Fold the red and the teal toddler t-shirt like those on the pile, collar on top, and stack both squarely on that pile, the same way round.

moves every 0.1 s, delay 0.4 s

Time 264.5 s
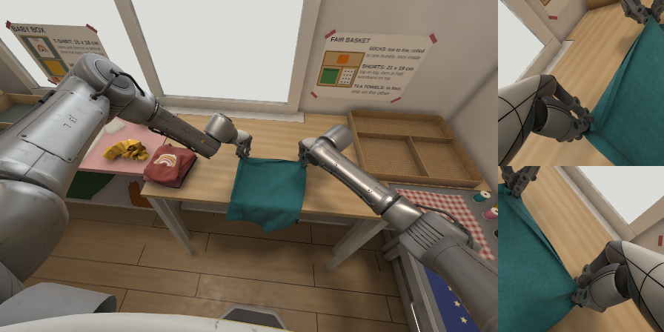C552 R555670389503600492468509594000t518546634i527555636m506553636r489551632e599613289 L493670398495600493442492419000t519445632i529439638m504455631r489450631e428558341 E509552

Rt506543474 Lt504466478 B529500500
Rt506543474 L500501501t504466478 B535500500
Rt506543474 Lt504466478 B539500500
Rt506543474 Lt504466478 B543500500
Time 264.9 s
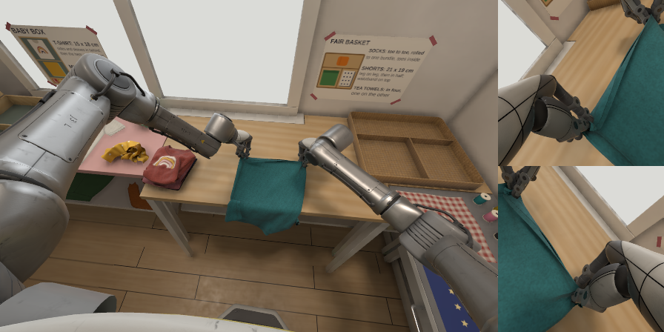C552 R555670390503600492468508594000t518546634i527555636m506553636r489551632e599613290 L493670399495600494442492419000t519445632i529439638m504455631r489450631e428559342 E509552

Rt506543474 Lt504466478 B545500500
Rt506543474 Lt504466478 B546500500
Rt506543474 Lt504466478 B546500500
Rt506543474 Lt504466478 B545500500
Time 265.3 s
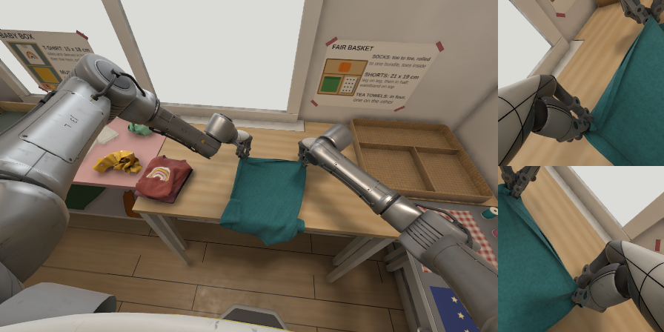C552 R555670389503600492468509594000t518546634i527555636m506553636r489551632e598613287 L493670398495600493442492419000t519445632i529439638m504455631r489450631e428559339 E509552

Rt506543474 Lt504466478 B542500500
Rt506543474 Lt504466478 B537500500
Rt506543474 Lt504466478 B531500500
Rt506543474 L500498497500500500500t504466478 B525500500
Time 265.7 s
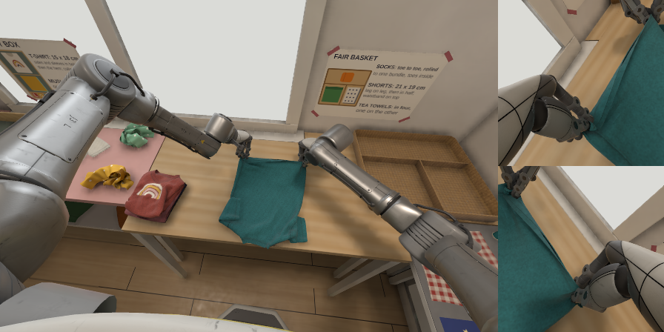C552 R555670389503600492468509594000t518546634i527555636m506553636r489551632e599613286 L493670398495600493442492419000t519445632i529439638m504455631r489450631e427559338 E509552

Rt506543474 Lt504466478 B519500500
Rt506543474 L499498497t504466478 B511500500
Rt506543474 Lt504466478
Rt506543474 Lt504466478
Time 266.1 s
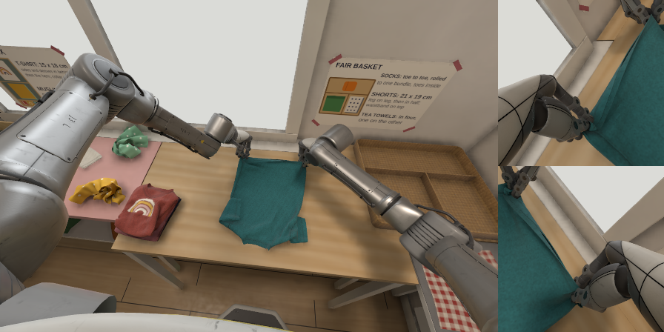C552 R555670388503600492468509594000t518546634i527555636m506553636r489551632e599613286 L493670397495600493442492419000t519445632i529439638m504455631r489450631e427558338 E509552

Rt506543474 Lt504466478
Rt506543474 Lt504466478
Rt506543474 Lt504466478
Rt506543474 Lt504466478
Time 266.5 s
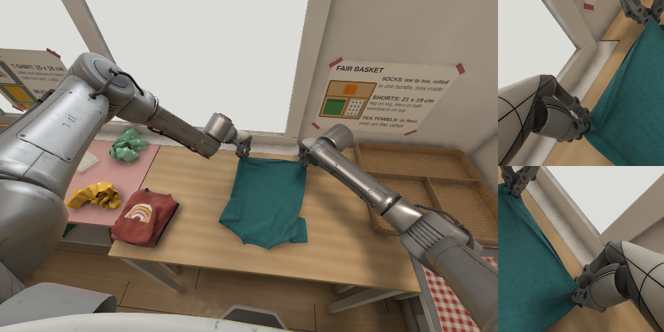C552 R555670388503600492468509594000t518546634i527555636m506553636r489551632e599613288 L493670397495600493442491419000t519445632i529439638m504455631r489450631e427558340 E509552

Rt506543474 Lt504466478
Rt506543474 Lt504466478
Rt506543474 Lt504466478
Rt506543474 L500499498t504466478
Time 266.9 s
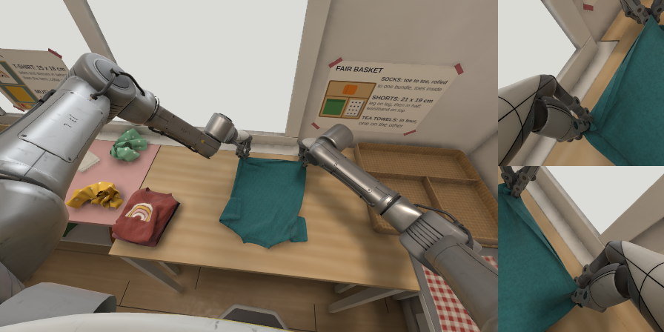C552 R555670389503600492468509594000t518546634i527555636m506553636r489551632e599613289 L493670398495600493442491419000t519445632i529439638m504455631r489450631e428558341 E509552

Rt506543474 L500499499t504466478
R500500500t506543474 L500500500t504466478
R500502501t506543474 L500502501t504466478
R500505502499500500500t506543474 L500505502499500501500t504466478
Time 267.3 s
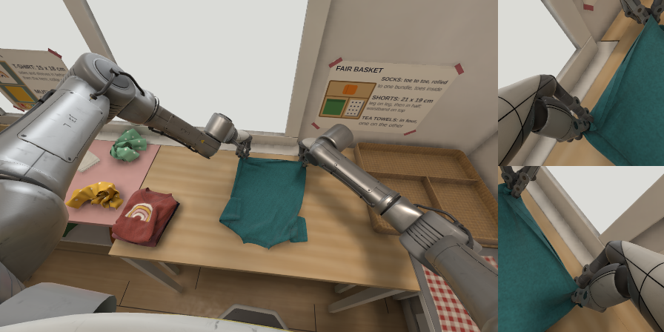C552 R555670389503600492468509594000t518546634i527555636m506553636r489551632e599613289 L493670398495600493442492419000t519445632i529439638m504455631r489450631e428558341 E509552

R500507504498500499500t506543474 L500507504498500501500t504466478
R501509505498500499500t506543474 L500509505498500502500t504466478
R501511506498500499500t506543474 L500511505t504466478
R501511506498500499500t506543474 L501511506498500502500t504466478
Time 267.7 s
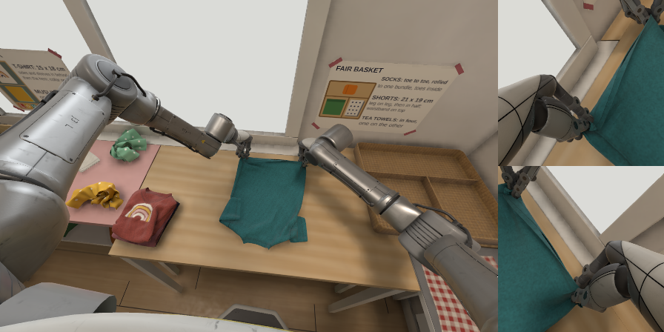C552 R555671390503600492468509594000t518546634i527555636m506553636r489551632e599613289 L493671399495600493443491419000t519445632i529439638m504455631r489450631e429559341 E509552

R500511506497500499500t506543474 L500512506497500502500t504466478
R501511506497500498500t506543474 L501511504497500503500t504466478
R501510506497500498500t506543474 L501511503497500503500t504466478
R500508504497500499500t506543474 L501505508499499503500t504466478e540506495
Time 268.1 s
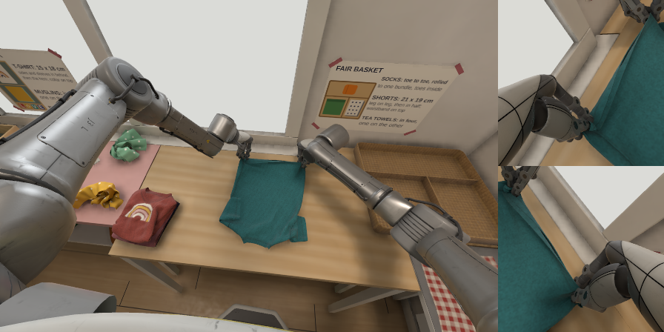C552 R555676392504599488468513594000t518546634i527555636m506553636r489551632e595612293 L493676401493599489443487419000t519445632i529439638m504455631r489450631e435560342 E509552

R500505502497500499500t506543474 L501502507t504466478e523507496
R500502500t506543474 L499504497499500502500t504466478e518508497
Rt506543474 L499503491t504466478e511506499
R500499498t506543474 Lt504466478e503505500
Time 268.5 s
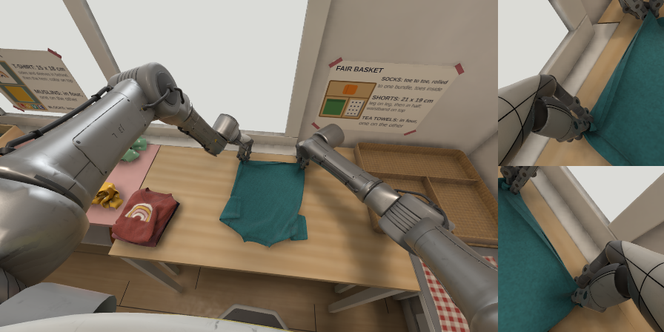C552 R556681395506598483468518593000t518546634i527555636m506553636r489551632e589609297 L494681404490598484443481420000t519445632i529439638m504455631r489450631e450561342 E509552

R500499498t506543474 L499498495500500502500t504466478e499504499
Rt506543474 Lt504466478e497504499
Rt506543474 Lt504466478
Rt506543474 Lt504466478
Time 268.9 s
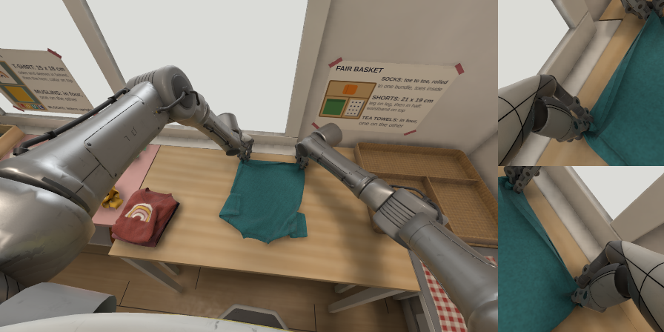C552 R556682396507598480468521592000t518546634i527555636m506553636r489551632e586608300 L494683405489598483444480420000t519445632i529439638m504455631r489450631e458562341 E509552

Rt506543475 Lt504466478i489532485
Rt504533482i493481490m500492494r500505500 Lt502476485i491526489m501498500r500494501
Rt499506495i498501498m501509499r500512500 L500499496500500499500t498503498i496503498m501485504r500485502
Rt497481500i498519500m501525502r500522500 Lt495527502i497487499m501473505r499473501
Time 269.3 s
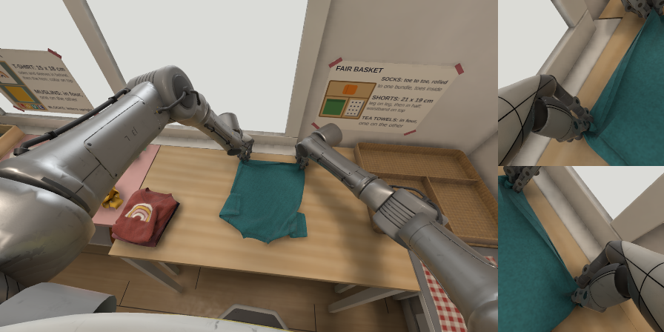C552 R556683396507598481468521593000t518546634i527555636m506553636r489551632e586608300 L494683405488598483444479420000t519445632i529439638m504455631r489450631e458562341 E509552

Rt496475500i498523500m501521500r500524501 Lt495528503i497487497m501468505r500482500
Rt496473501i498521499m500518499r500515500 L499498495t493540504i497484496m502467505r500491499
Rt498489500i499508499m500506498r500507499 Lt492546506i497488497m503465507r501494499e503503500
Rm500502500 Lt495530502i499496500m502479503
Rt500502500 Lt500502500i500502501m500499500
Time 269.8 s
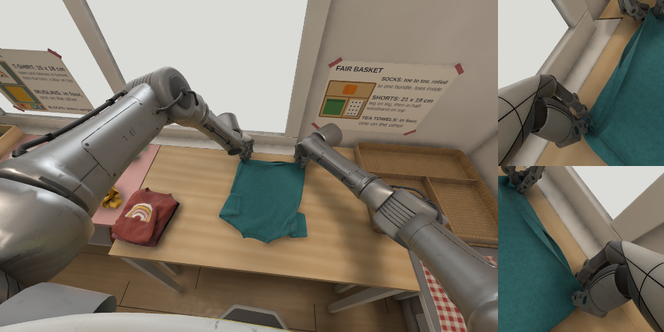C552 R556683396507598481468521592012t517539633i526566636m506569637r489568632e586608300 L494683406488598483444479420000t520446628i527431637m505449629r488430632e457563341 E509552

Ri500499500 L500498496t501491500m499506500
Lt502490501m499507500
hold
hold
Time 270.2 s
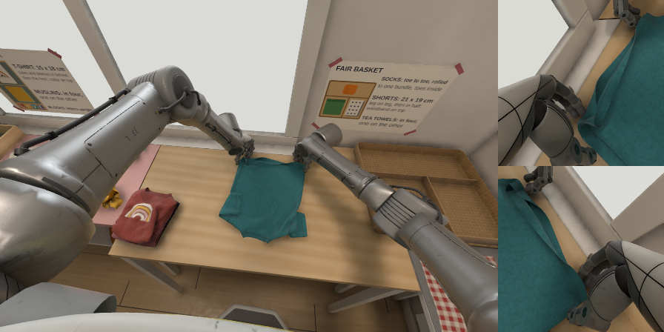C552 R556682396507598481468521592042t514522634i525579635m507579635r489579631e586608300 L494683405489598483444479420056t512488634i524418634m508414635r489422631e458562341 E509552

Lt500499500
hold
Le489507500
Le479511500
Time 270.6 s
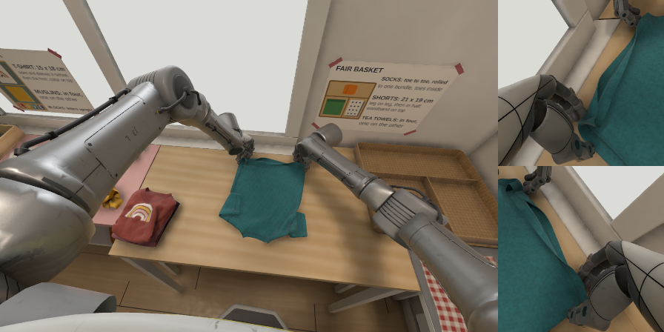C552 R556682396507598481468521592040t514523634i525579635m507579635r489579631e586608300 L494683405489598483444479420040t514478634i524421635m507421635r489421631e458562341 E509552

Le473516500
Le472519498
Le473522496
Le476523494
L500499496e481526493
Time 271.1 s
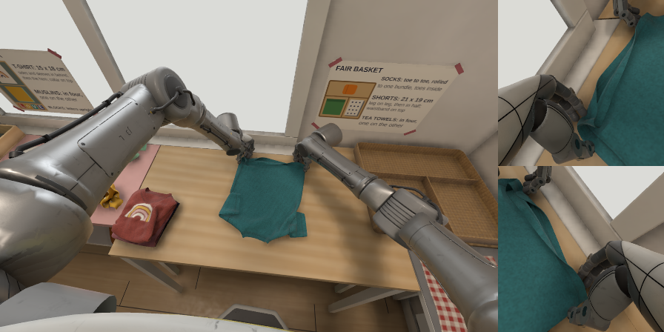C552 R556682396507598481468521593040t514523634i525579635m507579635r489579631e586608300 L494683405488598483444479420040t514477634i524421635m507421635r489421631e454563341 E509552

Le484527491
Le488528490
Le491529488
Le495529487
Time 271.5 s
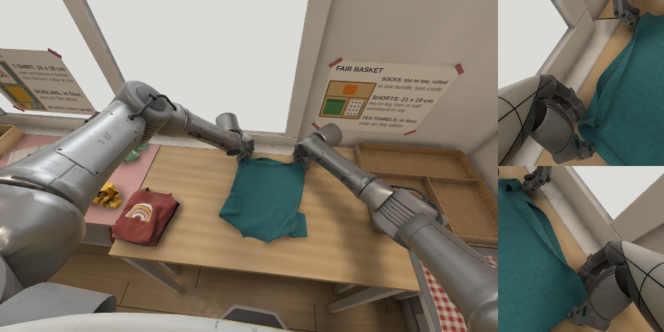C552 R556682396507598481468521592040t514523634i525579635m507579635r489579631e586608300 L494682405488598483444479420040t514477634i524421635m507421635r489421631e443571340 E509552

Le498529487
Le502529486
Le505528486
Le509527486
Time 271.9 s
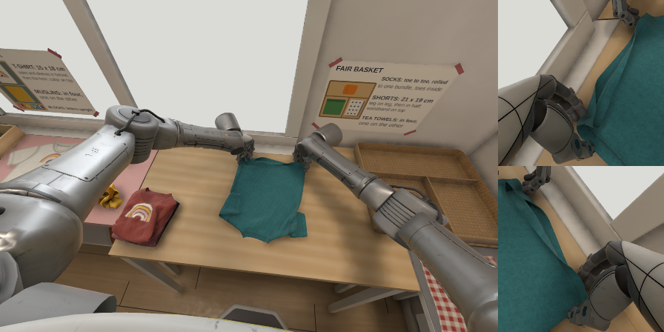C552 R556682396507598481468521593040t514523634i525579635m507579635r489579631e586608300 L494682405488598483444479420040t514477634i524421635m507421635r489421631e435582336 E509552

L500499498501500500500e510525486
R499499498503501501500 L500499498503499499500e504517489
R498499498506503501500 L501498498506498497500
R498498499509504502500 L502498498509496495500
